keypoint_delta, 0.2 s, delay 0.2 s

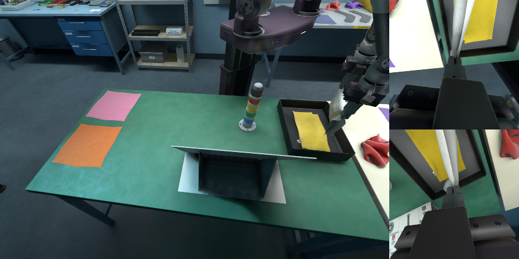R 561 493 481, 0 100 0, 89 0 -45, 2. L 653 494 662, 1 100 -1, -90 1 44, 2. Base. Camera 1503, -3 76 65, 100 4 0

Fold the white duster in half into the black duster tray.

R533507490504500493498500505 L491507505503500494497500506 B500500500
